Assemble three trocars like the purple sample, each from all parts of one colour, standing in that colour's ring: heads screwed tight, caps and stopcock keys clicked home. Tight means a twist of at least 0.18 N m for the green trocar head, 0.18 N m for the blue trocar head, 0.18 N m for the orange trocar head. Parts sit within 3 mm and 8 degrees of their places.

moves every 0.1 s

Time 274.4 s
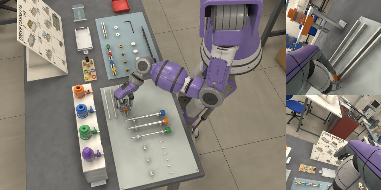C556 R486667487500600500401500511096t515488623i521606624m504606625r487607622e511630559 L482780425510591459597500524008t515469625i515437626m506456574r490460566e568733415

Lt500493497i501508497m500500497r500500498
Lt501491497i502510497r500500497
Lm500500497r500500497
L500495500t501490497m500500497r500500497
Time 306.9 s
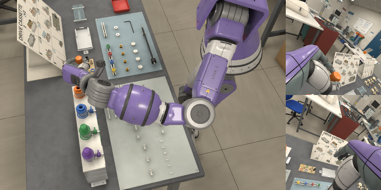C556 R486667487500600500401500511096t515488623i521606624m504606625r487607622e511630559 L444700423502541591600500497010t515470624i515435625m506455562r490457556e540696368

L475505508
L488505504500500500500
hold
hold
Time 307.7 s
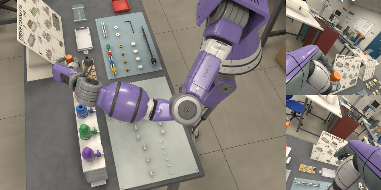C556 R486667487500600500401500511096t515488623i521606624m504606625r487607622e511630559 L437702425502540592600500498010t515470624i515435625m506455562r490457556e533698373

L501505500502500499500
hold
hold
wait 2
L500501501
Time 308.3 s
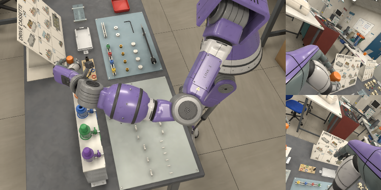C556 R486667487500600500401500511096t515488623i521606624m504606625r487607622e511630559 L438703425503539592600499498010t515470624i515435625m506455562r490457556e534699373

L500501502
L500504502t503481494
L500507501
L500510500
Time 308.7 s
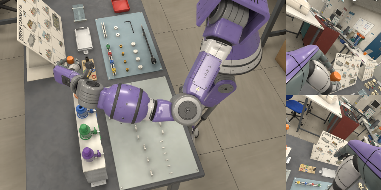C556 R486667487500600500401500511096t515488623i521606624m504606625r487607622e511630559 L438705426503539592600499498010t516470624i515435625m506455562r490457556e534700374

L500509499
L500506500
L500502500
hold
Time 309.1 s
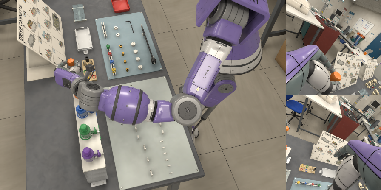C556 R486667487500600500401500511096t515488623i521606624m504606625r487607622e511630559 L438707426503539592600499498010t516470624i515435625m506455562r490457556e534701374

hold
hold
L500514499
L500529498
L500541499
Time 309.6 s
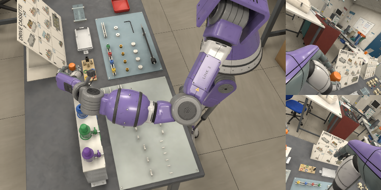C556 R486667487500600500401500511096t515488623i521606624m504606625r487607622e511630559 L438715425503538592600499498010t516470624i515435625m506455562r490457556e534703376

L500542499
L500544500
L501544500
L501541500
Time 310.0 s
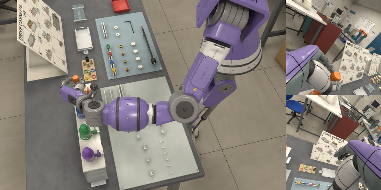C556 R486667487500600500401500511096t515488623i521606624m504606625r487607622e511630559 L438733425503538592600499497010t515470624i515435625m506455562r490457556e534710383

L500535500
L500527500
L500519501
L500510500
